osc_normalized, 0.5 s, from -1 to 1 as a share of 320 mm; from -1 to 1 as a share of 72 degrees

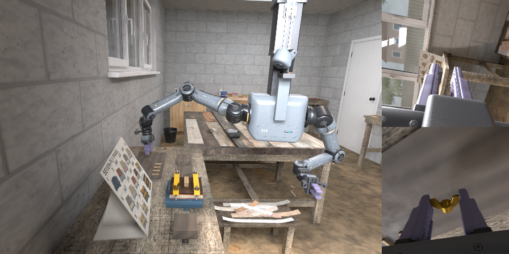R 18 -796 62, 1 8 -100, -99 15 0, 39. L 327 171 19, 100 0 -1, -1 -1 -100, 20. Base. Camera 1419 -340 597, -96 -12 -24, -13 99 3

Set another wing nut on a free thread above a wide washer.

[0.296, 0.185, 0.090, -0.298, -0.094, 0.630, 0.38, 0.000, 0.000, 0.000, 0.000, 0.000, 0.000, 0.57, 0.000, 0.000, 0.000]
